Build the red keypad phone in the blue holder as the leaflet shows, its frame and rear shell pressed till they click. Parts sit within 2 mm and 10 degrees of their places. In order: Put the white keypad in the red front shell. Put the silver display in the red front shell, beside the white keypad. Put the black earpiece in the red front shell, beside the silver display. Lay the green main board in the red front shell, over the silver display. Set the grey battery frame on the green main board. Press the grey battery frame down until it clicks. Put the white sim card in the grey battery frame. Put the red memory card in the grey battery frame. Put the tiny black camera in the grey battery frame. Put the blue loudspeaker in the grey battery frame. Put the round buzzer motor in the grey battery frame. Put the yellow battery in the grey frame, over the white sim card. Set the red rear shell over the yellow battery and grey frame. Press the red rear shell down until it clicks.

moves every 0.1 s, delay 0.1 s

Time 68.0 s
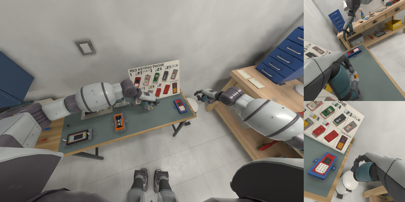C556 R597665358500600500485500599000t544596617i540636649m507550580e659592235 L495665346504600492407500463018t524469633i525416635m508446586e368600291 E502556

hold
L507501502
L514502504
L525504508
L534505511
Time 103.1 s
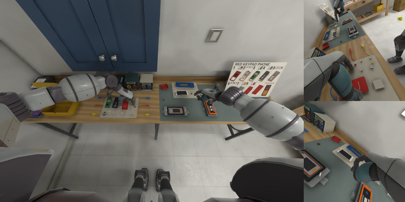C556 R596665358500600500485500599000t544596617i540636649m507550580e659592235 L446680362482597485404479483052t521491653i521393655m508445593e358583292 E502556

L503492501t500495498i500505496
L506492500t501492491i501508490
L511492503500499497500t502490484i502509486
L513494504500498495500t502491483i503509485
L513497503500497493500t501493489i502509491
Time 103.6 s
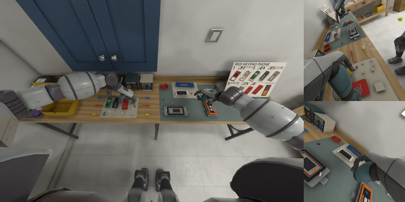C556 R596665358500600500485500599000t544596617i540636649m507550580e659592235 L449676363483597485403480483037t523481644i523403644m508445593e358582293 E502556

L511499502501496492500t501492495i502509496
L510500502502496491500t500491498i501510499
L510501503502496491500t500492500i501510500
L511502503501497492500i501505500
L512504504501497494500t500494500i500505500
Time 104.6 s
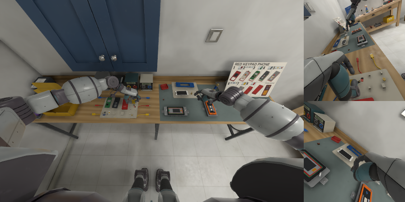C556 R596665358500600500485500599000t544596617i540636649m507550580e659592235 L460679365504599486403500474010t525465633i527424635m508446592e360589291 E502556

L500505500t500495500
Lt500497499i500503499m500500499e500498502
Lt500494497i501507497m500500496
Lt500501500i500499500m500499500
Lt500500501m500500501
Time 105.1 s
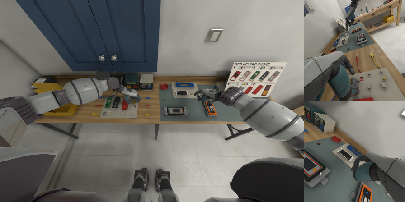C556 R596665358500600500485500599000t544596617i540636649m507550580e659592235 L460681365504599487403500474003t524460632i527427634m508446591e361589292 E502556

Lm500500502
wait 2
Lt500497500i500501500
Lt500498500
Lt500495499i500504499m500500499
Lt500499500i500501500m500500501
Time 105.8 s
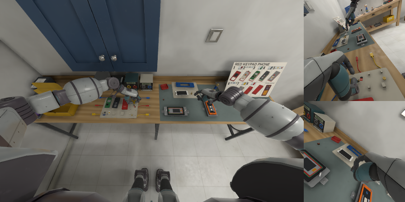C556 R596665358500600500485500599000t544596617i540636649m507550580e659592235 L460681365504599486403500474003t525458633i527424635m508446593e361589292 E502556

Li500501500
Lt500496498i501505498m500500498
Lt499500500i500501500m500499500
Lt500498500i500501500m500500499
Lt500502501i500498501m500500501
Li500499501
Lm500500501
hold
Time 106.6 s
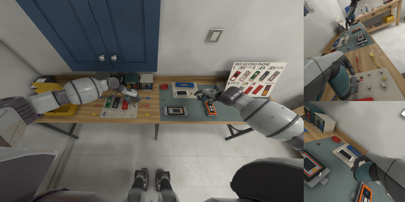C556 R596665358500600500485500599000t544596617i540636649m507550580e659592235 L460681365504599486403500474000t524456633i527427635m509446592e361589292 E502556

L500502499500499500500
L499507498500497500500
L498512497500496500500
L498515496500496500500
L499514497
L500511499
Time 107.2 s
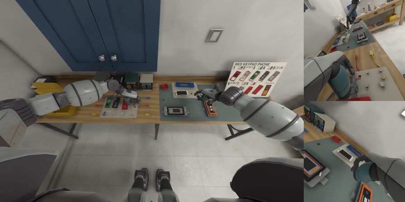C556 R596665358500600500485500599000t544596617i540636649m507550580e659592235 L460685364504599486405500470000t524456633i527426635m509446593e360591290 E502556

L500506500
hold
L500501500
Lt500498500i500502500
Lt500495500i500505500
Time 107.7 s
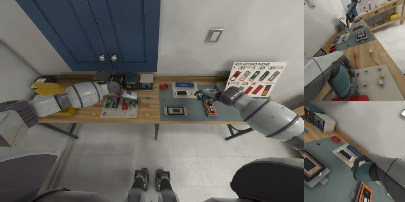C556 R596665358500600500485500599000t544596617i540636649m507550580e659592235 L460688364504599487405500469000t524456633i527426635m509446593e361592290 E502556

hold
Lt500496500i501505500
Lt500501500i500502500
Lt500500499i500501499m500500499
Lm500500497
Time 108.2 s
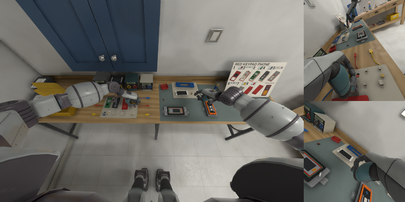C556 R596665358500600500485500599000t544596617i540636649m507550580e659592235 L460688364504599487405500469000t524453634i527431636m509446593e361592290 E502556

Lt500498499i500502499m500500496
hold
hold
L500492499m500500499
L498484497500498500500
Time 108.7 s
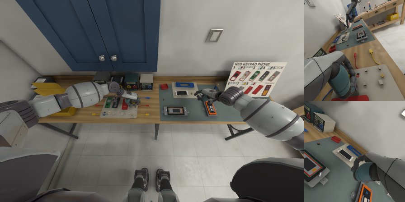C556 R596665358500600500485500599000t544596617i540636649m507550580e659592235 L460688364504599487405500469000t524453633i527431636m509446589e361592290 E502556

L488480490501492500500
L478485481500485500500
L475492478500477500500
L479497480499472500500e474491463
L483499483500470500500e480505459
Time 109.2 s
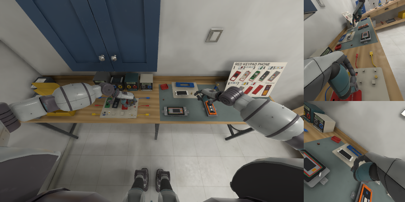C556 R596665358500600500485500599000t544596617i540636649m507550580e659592235 L453681358506599488413500451000t524453633i527431636m509445588e351585281 E502556

L485500485500471500500e485511458
L485501486500471500500
L483499485500470500500
L481502482500470500500
L479506480501477500500
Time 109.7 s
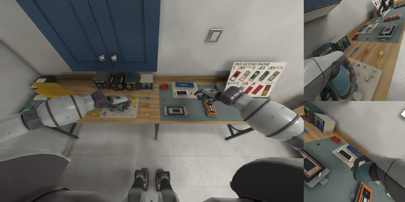C556 R596665359500600500485500599000t544596617i540636649m507550580e659592235 L445681350512599492448500414000t524453633i527431636m509445588e343588261 E502556

L480510482501485500500
L487513489
L495513496t500499500i500501500
hold
L500504499t500501500i500499500
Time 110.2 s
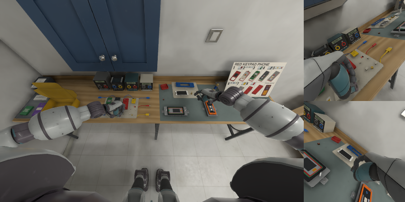C556 R597665359500600500485500599000t544596617i540636649m507550580e659592236 L438685344514599496470501405000t524453633i527431636m509445588e341589251 E502556

hold
Lt500502500i500498500
Lt500504500i499495500m500500502
Lt500503500m500500503
hold
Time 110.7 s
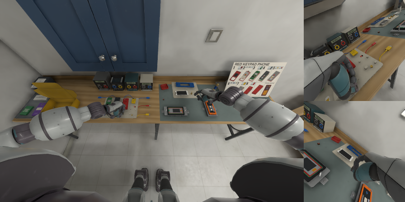C556 R596665359500600500485500599000t544596617i540636649m507550580e659592236 L438686343514599496470500405000t524456633i527429636m509446589e341590250 E502556

Lm500500502
Lm500500502
Li500500499
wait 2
L500499500
L500493501
L500486501t501502500i500498500
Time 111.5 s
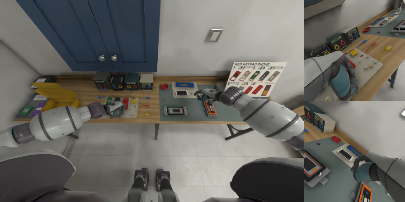C556 R596665358500600500485500599000t544596617i540636649m507550580e659592235 L438686343514599496470500405001t524457633i527426635m509446593e341590250 E502556

L500481501500506500500t500503500
L500482500500514500500i500498500
L500488502500521500500t500501500
L500495502499525500500
L500498502499527500500
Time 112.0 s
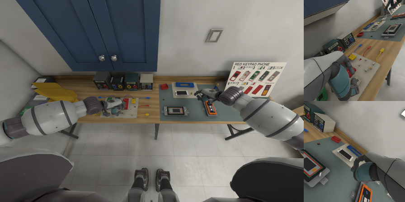C556 R596665359500600500485500599000t544596617i540636649m507550580e659592236 L438678344512599494451500413005t524460633i527424635m509446593e338583253 E502556

L499498502500527499500
L500498502500527499500
L501498501500527499500
L501498502500530499500
L501499501499533500500
